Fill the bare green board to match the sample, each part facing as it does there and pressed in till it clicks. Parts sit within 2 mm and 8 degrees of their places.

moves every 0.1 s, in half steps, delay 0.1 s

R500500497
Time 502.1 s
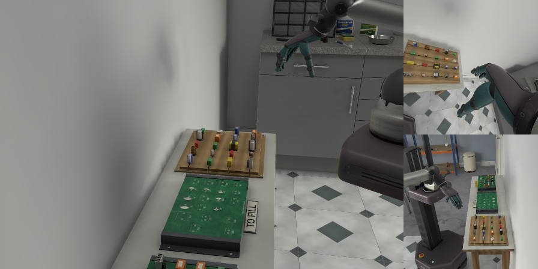C523 R572580566500600500424500565096t515488623i521606624m504606625r487607622l472604602e680548534

Rm500498500
Ri498500500m500481499r500489501l500498501
Ri496500500m500456485r500458494l502476507
Ri495500500m502446462r502437467l506446496
Rm502461457r503451448l507440468
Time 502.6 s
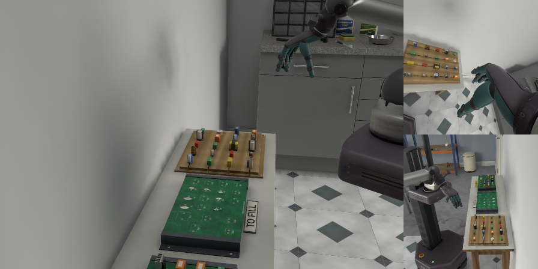C523 R572580565500600500424500565085t515488623i518605624m504570616r487575619l473587608e680548534

R500498500i498500500m502484471r502479458l505464455
Rl501490466
Rm500499494l500501485
Rm500500495r500500498
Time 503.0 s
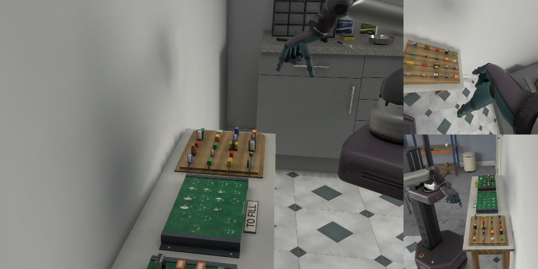C523 R572580566500600500424500565072t515488623i515605624m506544579r490539570l478538564e680548534

Rr500500498l500501497 B501498504
Rr500500498 B503492514
Rr500500498 B507485529
B510478543
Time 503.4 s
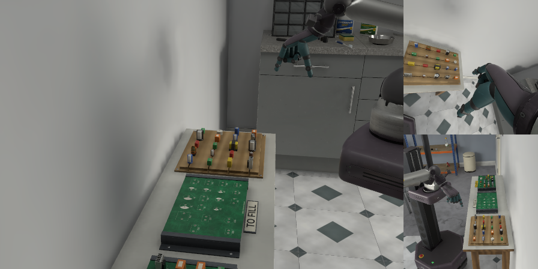C523 R570580566500600500423500563072t515488623i515606624m506544574r490539568l478539560e679548536

Rr500501499l501500500 B513472554
Rr500501499 B515467562
B518465569
B519463573
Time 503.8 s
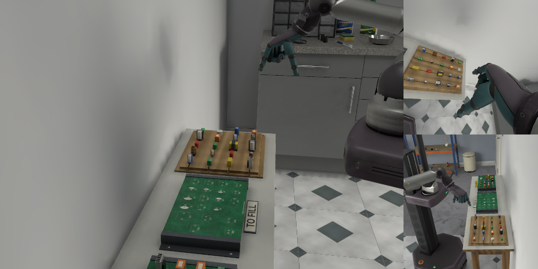C523 R557580568500600500413500549072t515488623i515606624m506544574r490540567l479539560e671548556

R499500499 B519463573
B517465570
B516468564
B514472556
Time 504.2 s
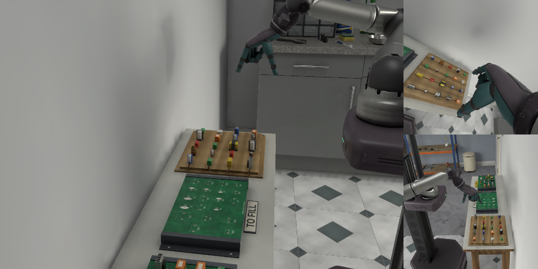C523 R540580568500600500404500529072t515488623i515606624m506544574r490540567l479539560e654548580

B511477546
B507483533
B504490519
hold
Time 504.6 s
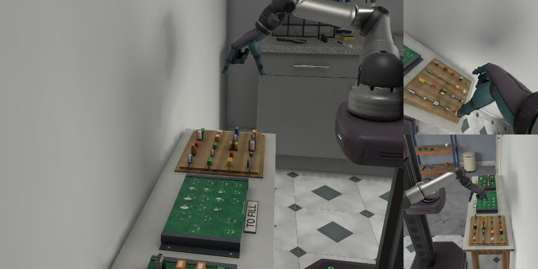C523 R531580565500600500401500517072t515488623i515606624m506544574r490540567l479539560e640547594

hold
hold
hold
hold
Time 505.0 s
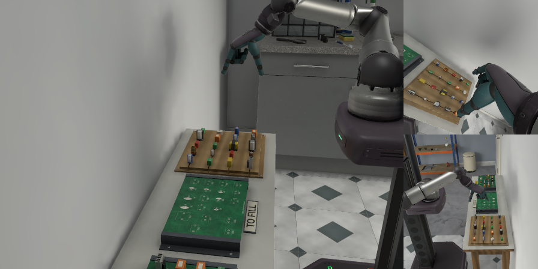C523 R531580565500600500401500516072t515488623i515606624m506544574r490540567l479539560e639547595

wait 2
R502496499500496500500t500509502i500492502
R504492500500490500500t500512502i500489502
R507490501500478500500t500513501i500487501
R511490504501468502500t500510500i500489500
